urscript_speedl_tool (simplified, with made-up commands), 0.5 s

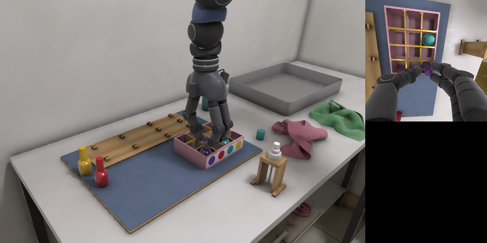R 69 396 649, 6 100 -8, 68 -9 -72, 19, tips 0 -22 176, 15 20 178, -15 20 178. Camera 486, 1 48 88, 100 -3 0

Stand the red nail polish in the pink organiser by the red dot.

speedl(in_tool([-0.066, -0.024, -0.049, 0.01, -0.01, 0.00]), a=5)
rq_move(222)
set_thumb([0.000, 0.000, 0.000])
set_index([0.000, 0.000, 0.000])
set_middle([0.000, 0.000, 0.000])
